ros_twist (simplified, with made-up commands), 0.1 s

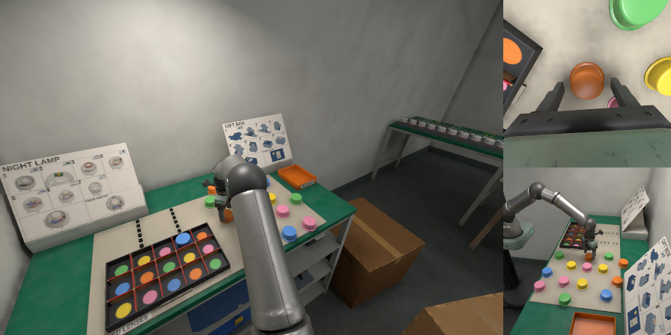R 667 -158 45, 0 0 -100, 70 -71 0, 80. Base. Camera 9 103 708, 73 -45 -52, -52 -85 0

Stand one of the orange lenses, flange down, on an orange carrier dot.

twist: {linear: {x: 0.000, y: -0.001, z: -0.003}, angular: {x: 0.00, y: 0.00, z: 0.00}}
gripper: {position: 0.053}
cmd_vel: {linear: {x: 0.000, y: 0.000}, angular: {z: 0.00}}
